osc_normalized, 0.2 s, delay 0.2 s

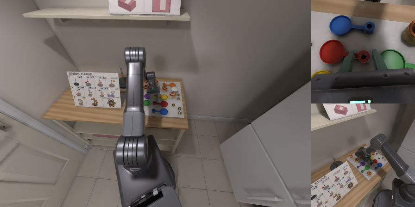R 458 -269 879, -65 16 -74, 24 97 0, 43. Base. Head -24 50. Camera -97 -33 1578, 59 -26 -77, -41 -91 0

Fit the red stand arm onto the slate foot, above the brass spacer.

[0.003, 0.003, 0.000, 0.000, 0.000, 0.000, 0.95, 0.000, 0.000, 0.000, 0.000, 0.000]
